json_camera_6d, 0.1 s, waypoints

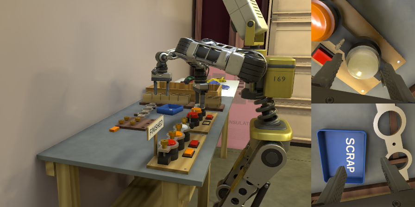R 34 -60 1640, 0 98 22, -96 -7 28, 58. L 239 5 1535, 0 98 22, -19 -22 96, 69. Base. Camera 417, 0 -97 -22
{"right": {"position": [0.034, -0.060, 1.640], "rotation": [-0.285, 0.211, -0.935, -0.958, -0.067, 0.277], "gripper": 0.058}, "left": {"position": [0.239, 0.005, 1.535], "rotation": [-0.981, 0.046, -0.188, -0.194, -0.217, 0.957], "gripper": 0.069}, "base": [0.000, 0.000, 0.000]}

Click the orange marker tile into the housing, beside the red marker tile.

{"right": {"position": [-0.004, -0.042, 1.654], "rotation": [-0.323, 0.212, -0.922, -0.946, -0.079, 0.313], "gripper": 0.058}, "left": {"position": [0.239, -0.007, 1.532], "rotation": [-0.981, 0.049, -0.187, -0.194, -0.216, 0.957], "gripper": 0.069}, "base": [0.000, 0.000, 0.000]}
